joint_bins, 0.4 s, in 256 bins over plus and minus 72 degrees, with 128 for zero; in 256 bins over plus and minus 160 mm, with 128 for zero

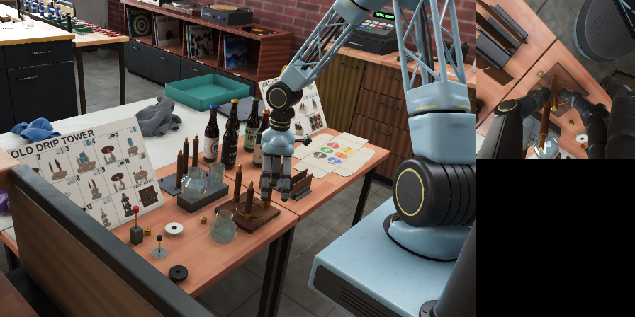R joints 37 31 26 126 -28 29 -124, 551 -133 131, -1 0 -100, -70 71 0, 14, tips 0 -21 175, 30 94 176, 0 16 177, -30 95 176. Torso joints 504. Base. Camera -95 791 772, 58 -67 -46, -72 -69 10

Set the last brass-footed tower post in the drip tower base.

128 129 128 128 127 127 129 25 128 118 131 128 128 128 128 144 135 128 128 128 128 128 128 128
